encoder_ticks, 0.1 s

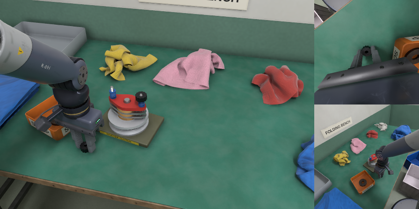R joints 0 33 100 0 47 9, 457 -2 15, 0 0 -100, 15 99 0, 28. Torso joints 413. Camera 37 -313 559, 74 21 -64, 27 -96 0
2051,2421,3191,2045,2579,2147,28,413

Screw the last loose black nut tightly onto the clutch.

2051,2415,3188,2044,2588,2142,1,413
